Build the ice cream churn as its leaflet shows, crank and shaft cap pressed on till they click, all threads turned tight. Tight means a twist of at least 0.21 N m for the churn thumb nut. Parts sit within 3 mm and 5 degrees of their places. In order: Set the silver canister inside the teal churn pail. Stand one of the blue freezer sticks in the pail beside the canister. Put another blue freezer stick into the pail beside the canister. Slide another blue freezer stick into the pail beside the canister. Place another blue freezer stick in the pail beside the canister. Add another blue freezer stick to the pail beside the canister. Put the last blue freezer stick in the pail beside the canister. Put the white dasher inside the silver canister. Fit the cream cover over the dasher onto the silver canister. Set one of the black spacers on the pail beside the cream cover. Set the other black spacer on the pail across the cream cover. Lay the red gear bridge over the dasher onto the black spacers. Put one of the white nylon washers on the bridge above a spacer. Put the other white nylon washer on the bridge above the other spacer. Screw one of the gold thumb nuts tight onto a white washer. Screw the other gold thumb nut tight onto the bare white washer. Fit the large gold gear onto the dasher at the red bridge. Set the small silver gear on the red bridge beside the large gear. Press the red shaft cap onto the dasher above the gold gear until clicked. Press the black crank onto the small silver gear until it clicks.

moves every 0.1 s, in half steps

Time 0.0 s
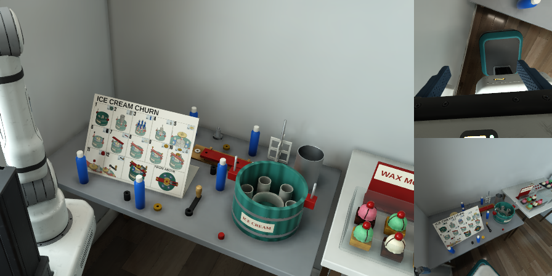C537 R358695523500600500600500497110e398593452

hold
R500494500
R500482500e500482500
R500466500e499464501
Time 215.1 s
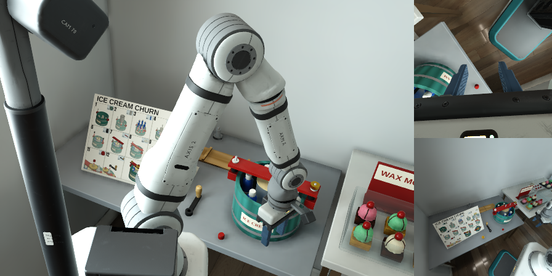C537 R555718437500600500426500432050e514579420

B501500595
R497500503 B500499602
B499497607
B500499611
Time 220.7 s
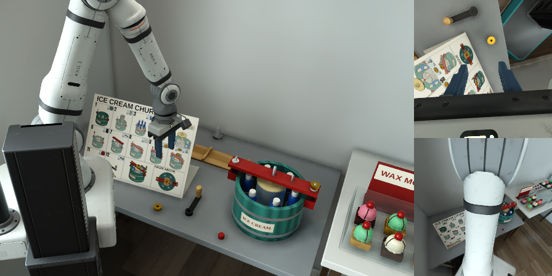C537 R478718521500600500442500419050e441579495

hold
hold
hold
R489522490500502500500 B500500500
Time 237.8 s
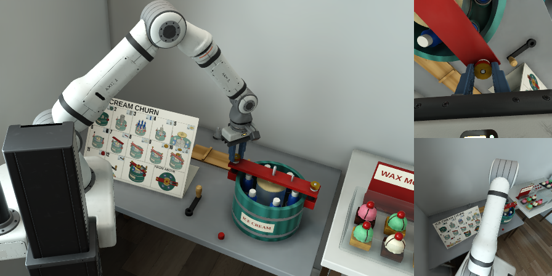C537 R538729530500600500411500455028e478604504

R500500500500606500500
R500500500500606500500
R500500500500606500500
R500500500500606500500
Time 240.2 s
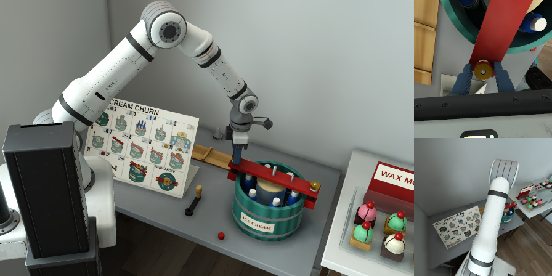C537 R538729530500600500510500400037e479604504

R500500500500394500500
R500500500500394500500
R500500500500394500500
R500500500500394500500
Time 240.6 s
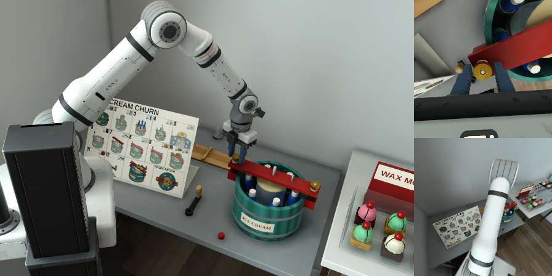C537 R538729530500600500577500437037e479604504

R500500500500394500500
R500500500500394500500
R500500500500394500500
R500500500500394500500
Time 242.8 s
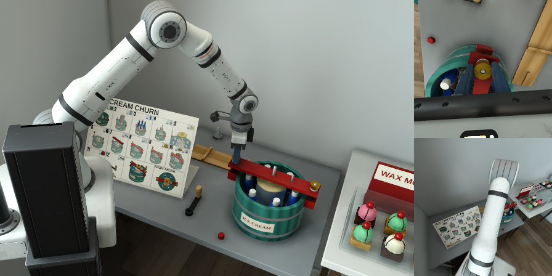C537 R538729530500600500511500599028e479604504

R500500500500588500500
R500500500500604500500
R500500500500604500500
R500500500500606500500
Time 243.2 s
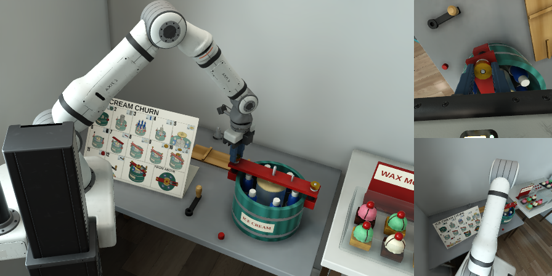C537 R538729530500600501573500569028e479604504

R500500500500606500500
R500500500500606500500
R500500500500606500500
R500500500500606500500
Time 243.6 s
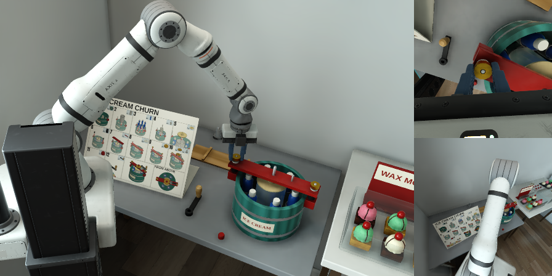C537 R538729530500600501600500497028e478604504

R500500500500606500500
R500500500500606500500
R500500500500606500500
R500500500500606500500
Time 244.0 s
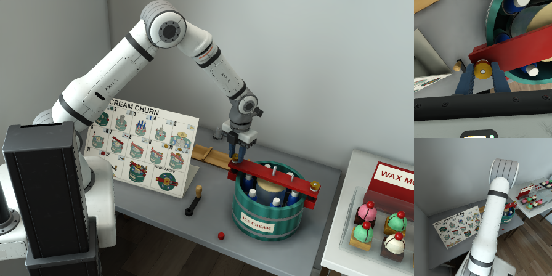C537 R538729530501600500569500427028e478604504

R500500500501606502500
R500500500501606502500
R500500500500606500500
R500500500500606500500
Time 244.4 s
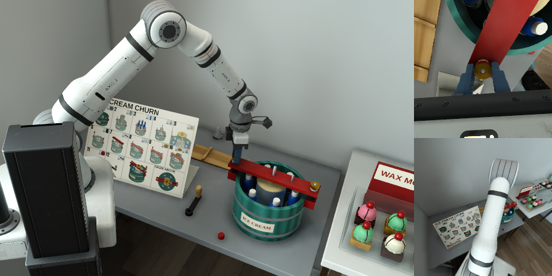C537 R538729530500600500497500400028e478604504

R500500500500606500500
R500500500500606500500
R500500500500606500500
R500500500500606500500
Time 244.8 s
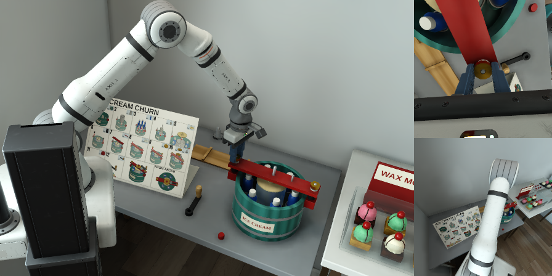C537 R538729530500600500427500431028e478604504

R500500500500606500500
R500500500500606500500
R500500500500606500500
R500500500500606500500
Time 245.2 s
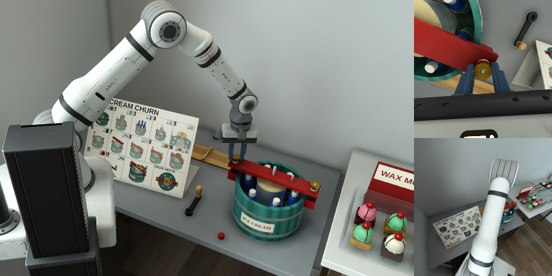C537 R538729530500600500400500503028e479604504

R500500500500606500500
R500500500500606500500
R500500500500598500510
R500500500500562500509
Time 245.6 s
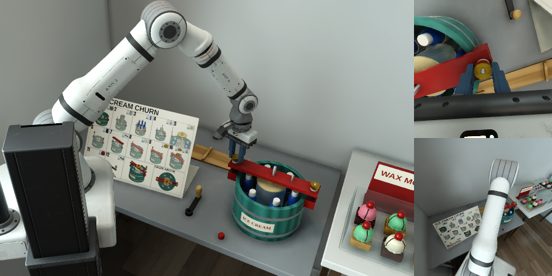C537 R538729530500600500430500571028e479604504

R500500500500524500500
hold
R500500500500492500500
R500500500500456500500
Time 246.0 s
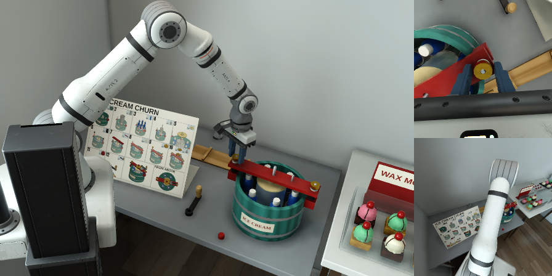C537 R538729530500600500436500577037e479604504

R500500500500416500500
R500500500500398500500
R500500500500394500500
R500500500500394500500
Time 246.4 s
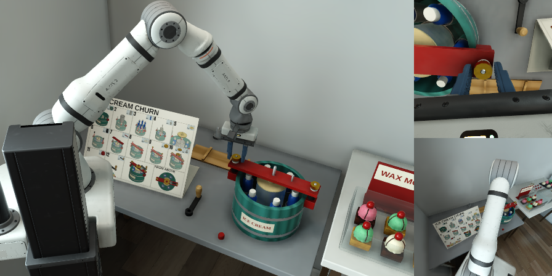C537 R538729530500600500402500519037e479604504

R500500500500394500500
R500498500500394500500
R500498500501394502500
R500500500501394502500
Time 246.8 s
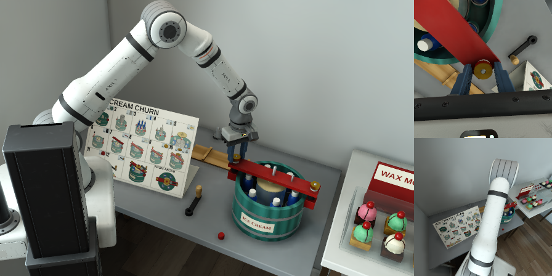C537 R538729530500600500417500444037e479604504

R500500500500394500500
R500500500500394500500
R500500500500394500500
R500500500500396500500
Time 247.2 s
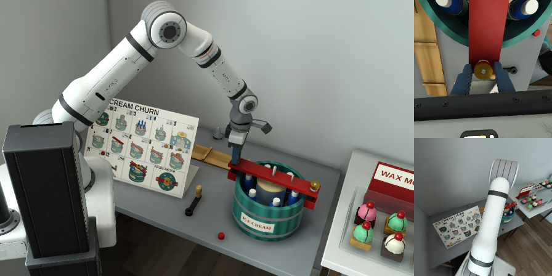C537 R538729530500600500481500402037e479604504

R500500500500396500500
R500500500500394500500
R500500500500394500500
R500500500500394500500
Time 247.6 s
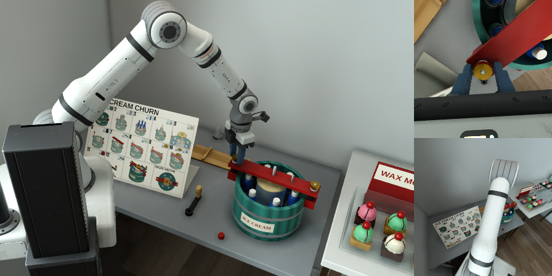C537 R538729530500600500556500417037e479604504

R500498500500394500500
R500498500500394500500
R500500500500394500500
R500500500500394500500
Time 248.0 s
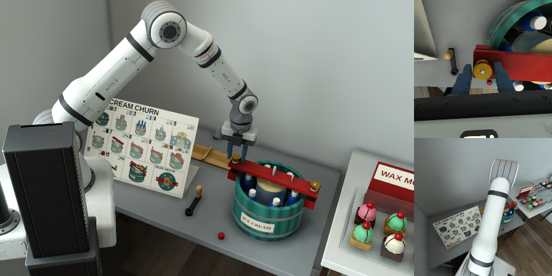C537 R538729530500600500598500481037e479604504

R500500500500394500500
R500500500500394500500
R500500500500394500500
R500500500500394500500
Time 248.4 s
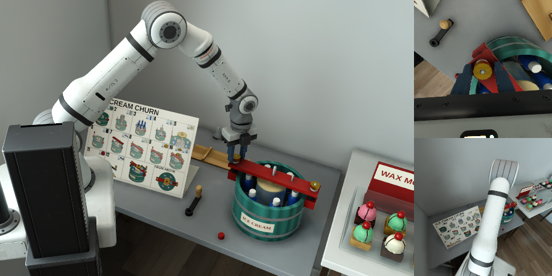C537 R538729530500600500583500556037e479604504

R500500500500394500500
R500500500502396499500
R500500500502402499500
R500498500500438500500
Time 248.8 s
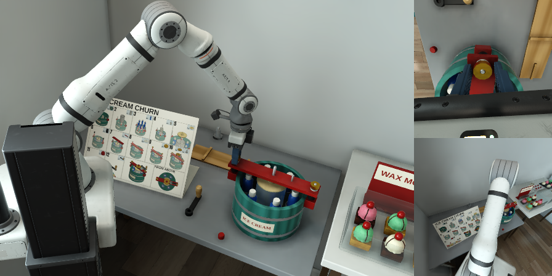C537 R538729530500600501521499598037e479604504

hold
R500500500500496500500
R500500500500500500486
hold
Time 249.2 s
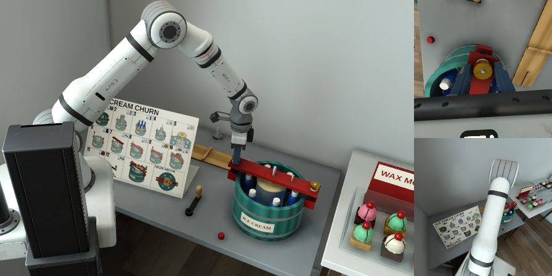C537 R538729530500600500511500599034e479604504

hold
hold
hold
hold
R500500500500544500500
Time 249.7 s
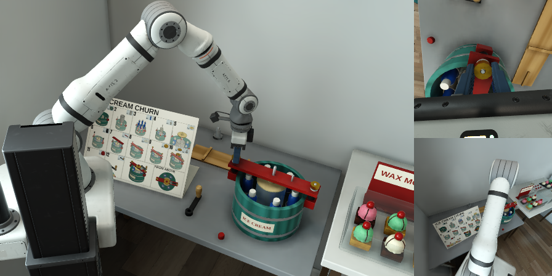C537 R538729530500600500511500599028e479604504

R500500500500586500500
R500500500500604500500
R500500500500606500500
R500500500500606500500
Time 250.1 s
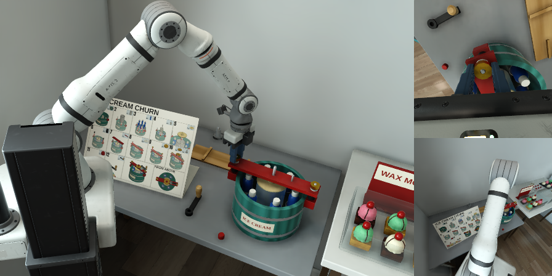C537 R538729530500600500573500568028e479604504

R500500500500606500500
R500500500500606500500
R501500502500606500500
R501500502500606500500
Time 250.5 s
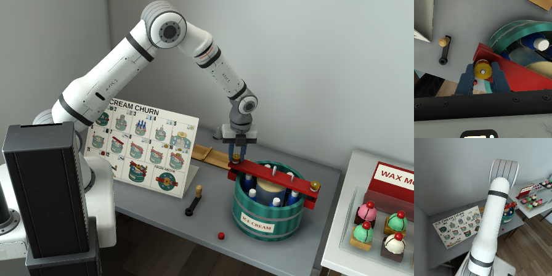C537 R538729530500600500600500497028e479604504

R501500502500606500500
R501500502500606500500
R501500502500606500500
R501500502500606500500
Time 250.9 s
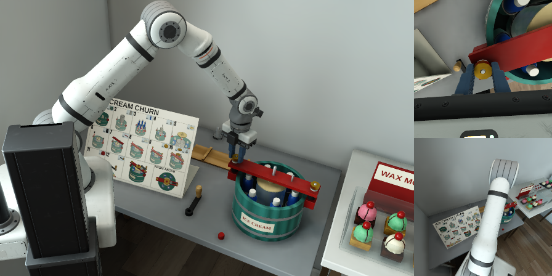C537 R538729530500600500568500427028e479604504

R501500502500606500500
R501500502500606500500
R501500502500606500500
R503500501500606500500
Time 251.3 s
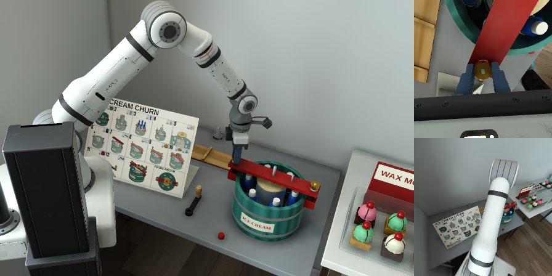C537 R538729530500600500497500400028e479604504

R502500499500606500500
R502500499500606500500
R502500499500606500500
R502500499500606500500
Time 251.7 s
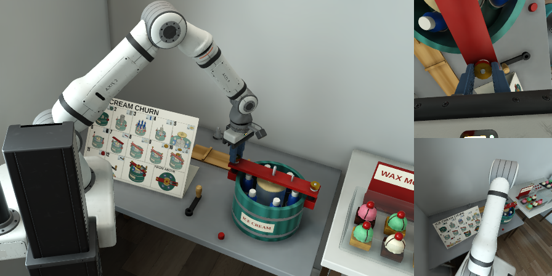C537 R538729530500600500427500432028e479604504

R502500499500606500500
R502500499500606500500
R502500499500606500500
R500500500500606500500
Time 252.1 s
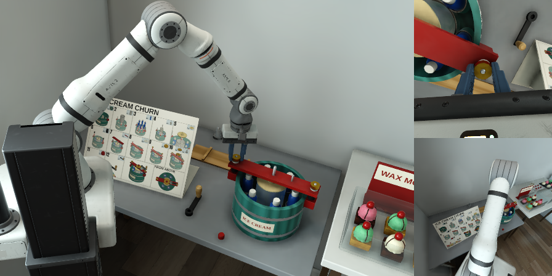C537 R538729530500600500400500503028e479604504

R500500500500606500500
R500500500500606500500
R500500500500598500510
R500500500500562500509
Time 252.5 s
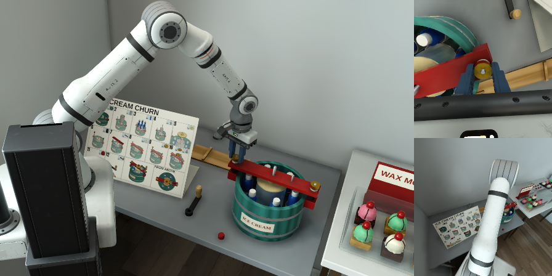C537 R538729530500600501430500571028e479604504

hold
hold
R500500500500492500500
R500500500500456500500
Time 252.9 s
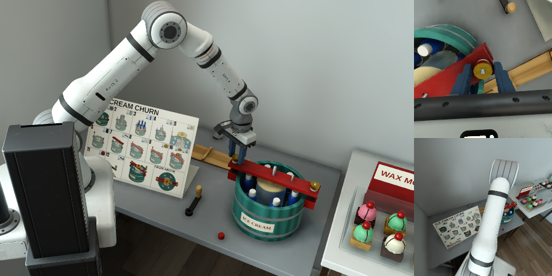C537 R538729530500600501436500577037e479604504

R500500500500418500500
R500500500500398500500
R500500500500394500500
R500500500500394500500
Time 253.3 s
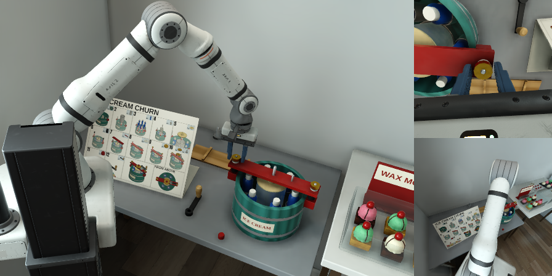C537 R538729530500600500402500519037e479604504

R500500500500394500500
R500500500502394499500
R500498500502394499500
R499498498500396500500
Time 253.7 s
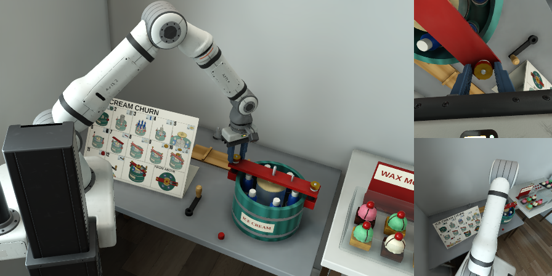C537 R538729530500600501417501444037e479604504

R500500500500396500500
R500500500500394500500
R500500500500394500500
R500500500500394500500
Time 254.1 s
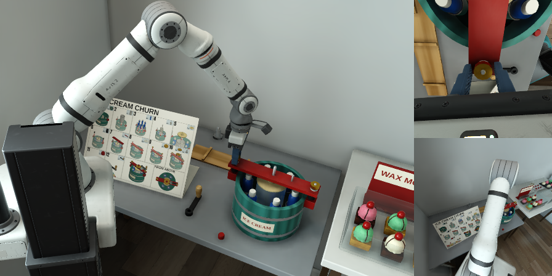C537 R538729530500600500481500402037e479604504

R500500500500394500500
R500500500500394500500
R500500500500394500500
R500500500500394500500
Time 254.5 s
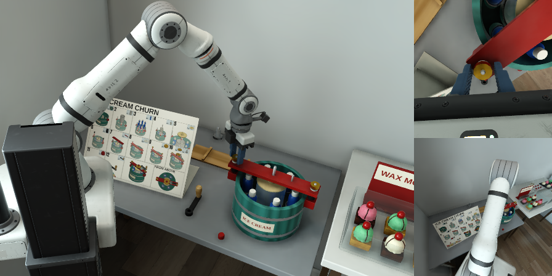C537 R538729530500600500556500417037e479604504

R500500500500394500500
R500498500500394500500
R500498500502394499500
R500500500502394499500
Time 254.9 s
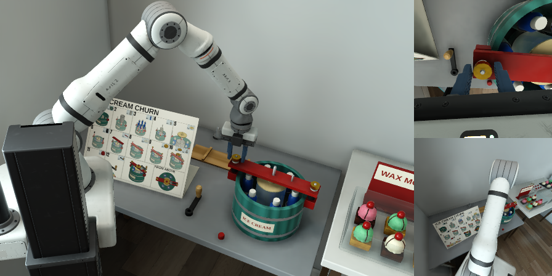C537 R538729530500600500598500481037e479604504

R500500500499394498500
R500500500499394498500
R498500501500396500500
R500500500500396500500
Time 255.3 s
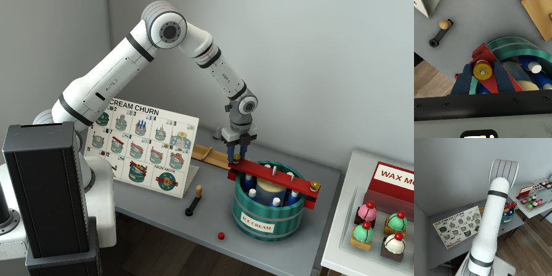C537 R538729530500600500583500556037e479604504

R500500500500394500500
R500500500500394500500
R500500500500402500500
R500498500500438500500
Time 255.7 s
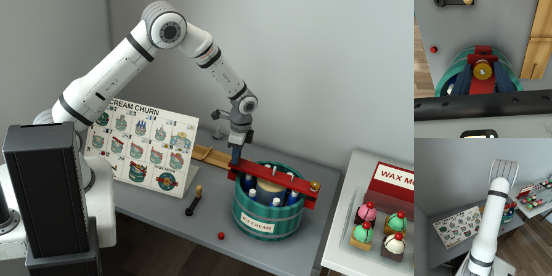C537 R538729530500600500521500598037e479604504

R500498500500476500500
hold
R500500500500500500464
hold
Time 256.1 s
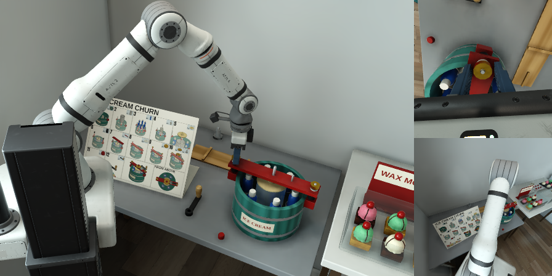C537 R538729530500600500511500599037e479604504

hold
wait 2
R500500500
hold
hold
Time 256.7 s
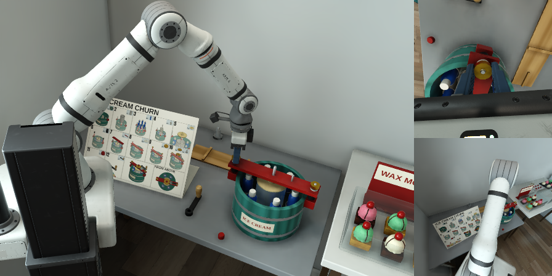C537 R538729530500600500511500599027e479604504

R500500500500546500500
R500500500500594500500
R500500500500612500500
R500500500500612500500
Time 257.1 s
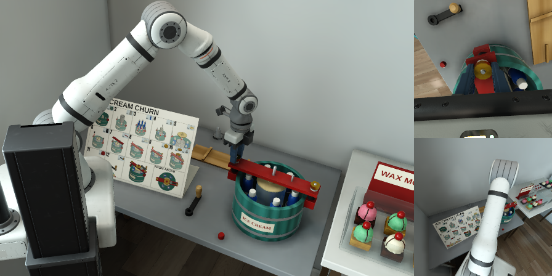C537 R538729530500600500568500573027e479604504

R500500500500612500500
R500500500500612500500
R500500500500612500500
R500500500500612500500
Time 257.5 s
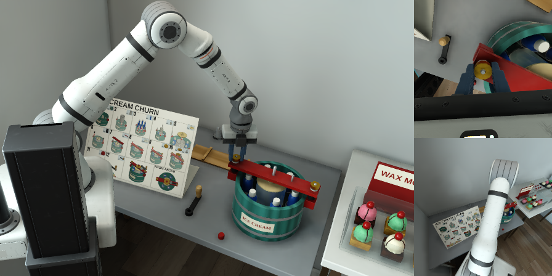C537 R538729530500600500600500499027e479604504

R500500500500612500500
R500500500500612500500
R500500500500612500500
R500500500500610500500
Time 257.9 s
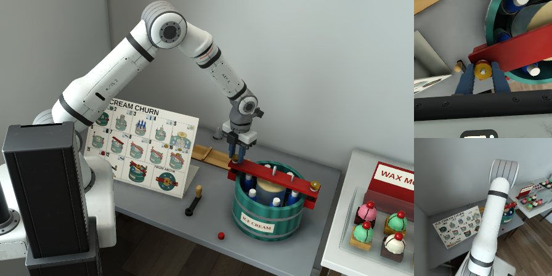C537 R538729530500600500567500425027e479604504

R500500500500610500500
R500500500500612500500
R500500500500612500500
R500500500500612500500
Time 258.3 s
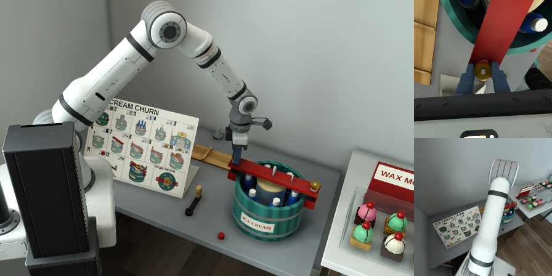C537 R538729530500600500491500400027e479604504

R500500500500612500500
R500500500500612500500
R500500500500612500500
R500500500500608500500
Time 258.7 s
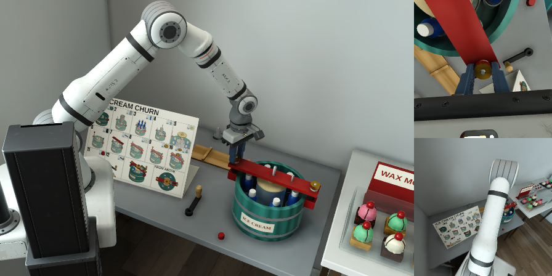C537 R538729530500600500420500440027e479604504

R500500500500588500500
R500500500500566500500
R500500500500554500500
R500500500500550500500
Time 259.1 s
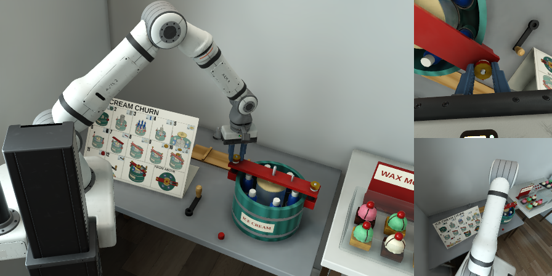C537 R538729530500600500401500483027e479604504

R500500500500498500500
hold
hold
hold
hold
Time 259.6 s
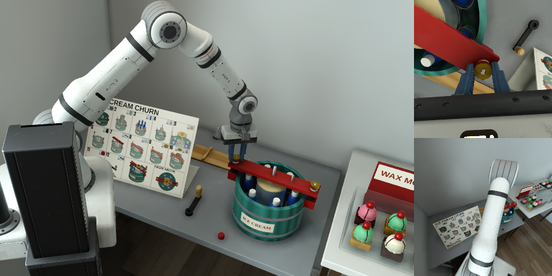C537 R538729530500600500402500479027e479604504

R500500500500510500500
R500500500500518500500
R500500500500516500500
hold
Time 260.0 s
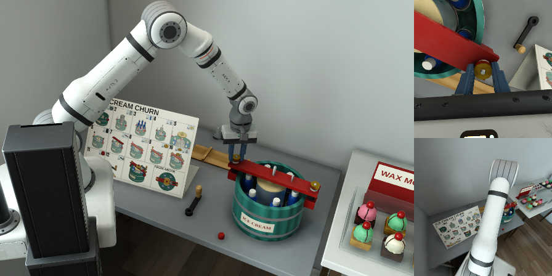C537 R538729530500600500401500486027e479604504

hold
R500500500500504500514
hold
hold
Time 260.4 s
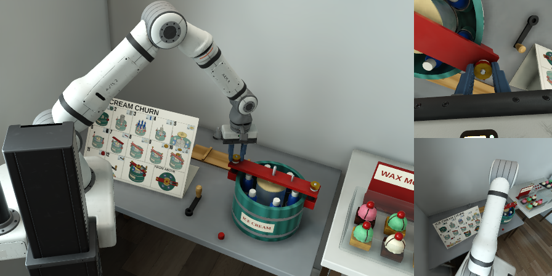C537 R538729530500600500401500487032e479604504

hold
hold
hold
R500472500
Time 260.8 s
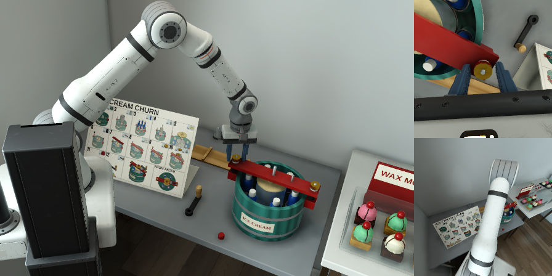C537 R538729530500600500401500488041e479604504

R498442501
R491416508
R482408517500498500507
R467414531500490500500
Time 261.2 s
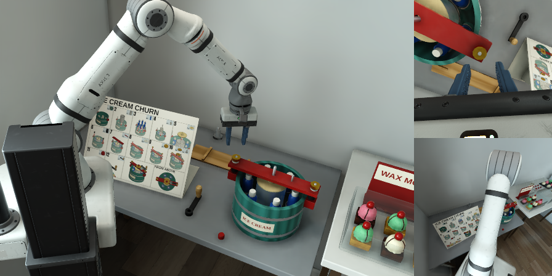C537 R535711532501600500401501487041e471596502

R453430542500482500500
R438454556501472502500
R430474565499466503500
R424490571500466500500
